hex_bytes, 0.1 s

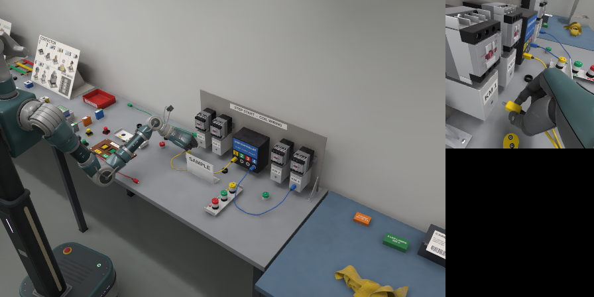R -158 1170 1565, 42 84 34, 80 -17 -57, 4, tips 16 32 123, 16 57 125, 7 45 62, -10 43 56, -22 42 51. Base. Camera 1255, -1 61 80, 100 2 0

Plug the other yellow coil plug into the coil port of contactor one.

80F8048148218097CCFFF800800800800800800800800800800800800800800800800800800
